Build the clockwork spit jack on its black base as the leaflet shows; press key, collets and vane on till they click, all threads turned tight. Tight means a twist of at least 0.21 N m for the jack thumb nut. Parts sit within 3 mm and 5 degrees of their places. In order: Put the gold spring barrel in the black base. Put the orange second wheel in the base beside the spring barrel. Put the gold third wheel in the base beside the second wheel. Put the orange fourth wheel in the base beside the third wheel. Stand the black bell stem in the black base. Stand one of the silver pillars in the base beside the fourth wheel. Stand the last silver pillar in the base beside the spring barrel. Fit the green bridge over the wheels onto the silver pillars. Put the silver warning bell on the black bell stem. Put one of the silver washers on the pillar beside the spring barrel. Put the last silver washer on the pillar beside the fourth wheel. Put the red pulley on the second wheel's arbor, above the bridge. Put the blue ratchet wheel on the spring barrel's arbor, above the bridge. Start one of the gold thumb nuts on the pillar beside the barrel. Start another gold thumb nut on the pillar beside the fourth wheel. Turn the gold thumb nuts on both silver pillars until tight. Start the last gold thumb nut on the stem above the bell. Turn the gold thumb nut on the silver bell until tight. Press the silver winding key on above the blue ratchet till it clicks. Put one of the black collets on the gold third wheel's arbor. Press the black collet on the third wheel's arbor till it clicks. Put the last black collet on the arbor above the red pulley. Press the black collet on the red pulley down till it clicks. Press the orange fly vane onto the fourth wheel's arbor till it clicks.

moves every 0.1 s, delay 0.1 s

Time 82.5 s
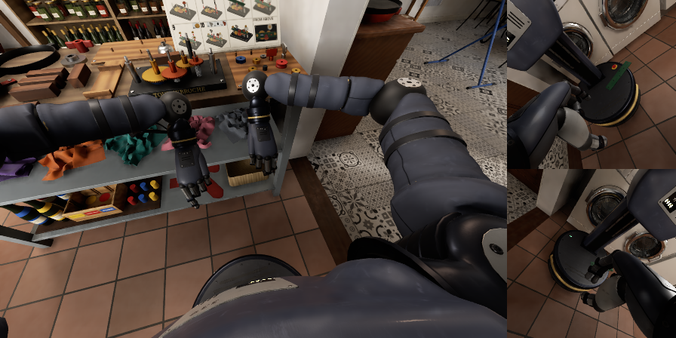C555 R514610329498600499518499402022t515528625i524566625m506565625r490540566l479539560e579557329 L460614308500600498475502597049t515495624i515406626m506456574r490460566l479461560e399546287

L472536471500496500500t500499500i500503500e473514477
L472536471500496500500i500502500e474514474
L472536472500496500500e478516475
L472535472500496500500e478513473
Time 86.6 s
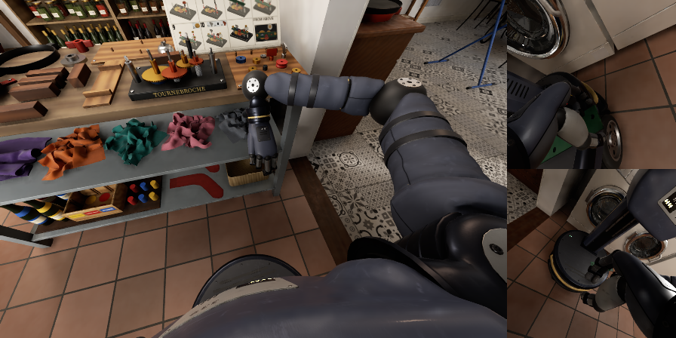C555 R514610329498600499518499402022t515528625i524566625m506565625r490540566l479539560e579557329 L438714192501600498441502580041t515491624i515415626m507456574r490460566l479461560e382601223

L500502500t500495500
Lt500496500i500505500
Lt500496500i500505500
Li500501500
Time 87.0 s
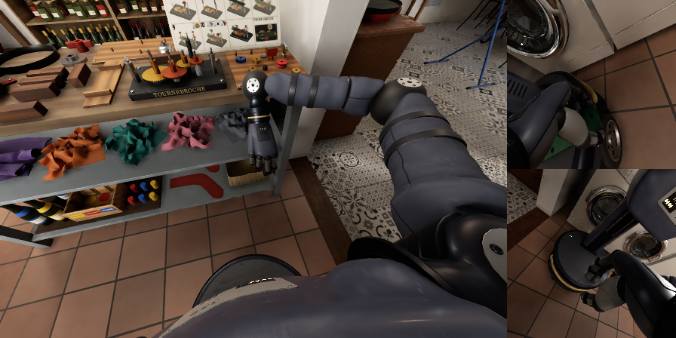C555 R514610329498600499518499402022t515528625i524566625m506565625r490540566l479539560e579557329 L438715192501600498441502580033t515486624i515420626m506456575r490460567l479461560e382602223

Lt500498500i500504500r500500499
Lt501490499i501511499m500500497r500500497l500500498
Lt501483497i502519496l501500497
L499500500500501500500t501480497i502521496m500500497r500500497
L497500501500502500500t501479496i502522495m500500497r500500497l501499497
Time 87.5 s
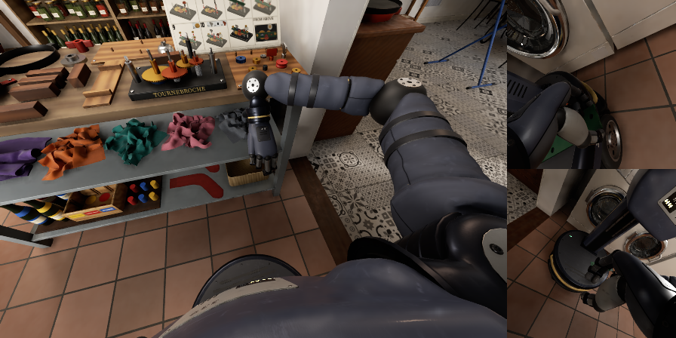C555 R514610329498600499518499402022t515528625i524566625m506565625r490540566l479539560e579557329 L438715192501600498441502580030t515484624i515423625m506456572r490460564l479461558e382602223

L495500501500503500500i502521496m500500497r500500497
L493500501500504500500m500500497r500500497l500500498
L492500501499504500500t502479496m500500497r500500497l500500498
L492500501499504500500e498498497
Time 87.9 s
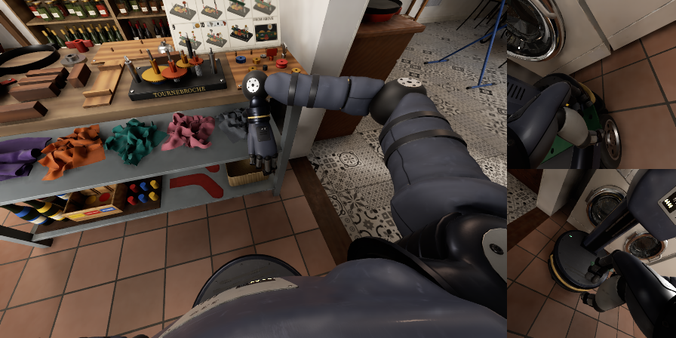C555 R514610329498600499518499402022t515528625i524566625m506565625r490540566l479539560e579557329 L436715193502600499445502583030t514484624i514423625m506456568r490460561l479460555e382602224

L492500501500504500500m500500497r500499497l500499498e498498494
L492500500500504500500e498498497
L492500501500505500500m500500497l500499498
L492500502500505500500
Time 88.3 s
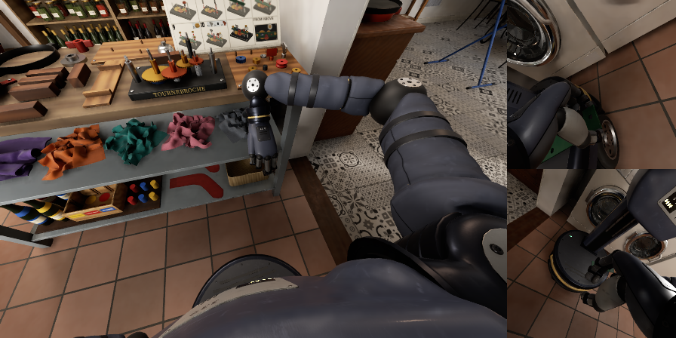C555 R514610329498600499518499402022t515528625i524566625m506565625r490540566l479539560e579556329 L433714193502600498450503586029t514484624i514423625m506456565r490459558l479459553e381601223

L493500501500504500500m500499498r499499499l500499498
L493500501500504500500
L492500501500504500500
L492500501500504501500r500499499
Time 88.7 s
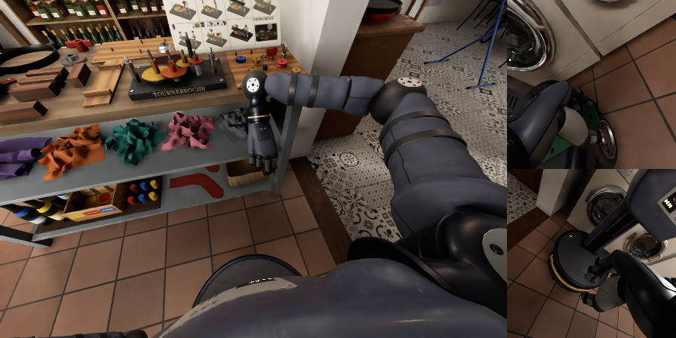C555 R514610329498600499518499402022t515528625i524566625m506565625r490540566l479539560e579556329 L430714194502600498455502589030t514484624i514423625m506455563r490458557l478458551e381600224

L492500501500504501500
L493500502500504500500
L492500502500505500500
L492500501500505500500
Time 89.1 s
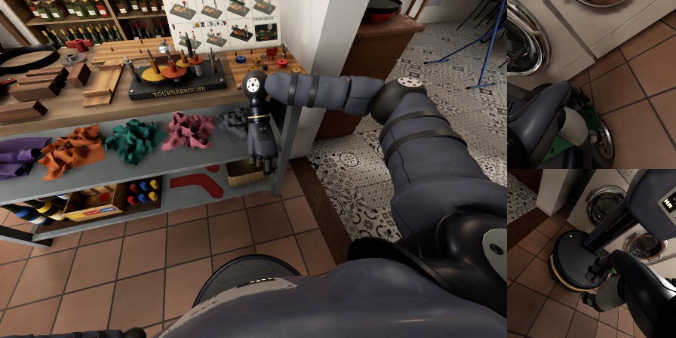C555 R514610329498600499518499402022t515528625i524566625m506565625r490540566l479539560e579556329 L427714195501600498461502592030t514484624i514423625m506455563r490458556l478458551e380599224

L492500501500504500500
L493500501499504500500
L493500501499504500500
L492500501500504500500
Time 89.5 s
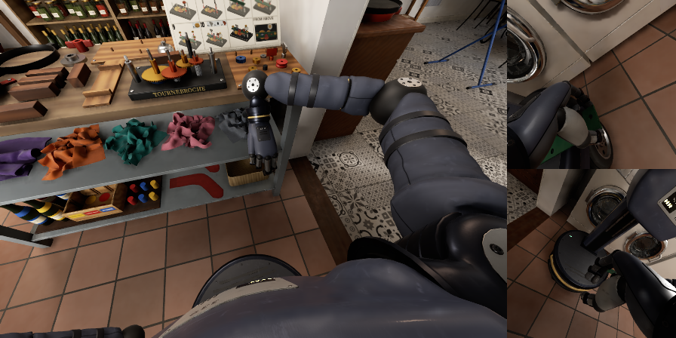C555 R514610329498600499518499402022t515528625i524566625m506565625r490540566l479539560e579556329 L424714195501600498467503594030t514484624i514423625m506455563r490458556l478458551e380599225

L492500501500504500500e498498496
L492500501500504500500e499499494
L493500501500504500500e499499495
L492500502500505500500
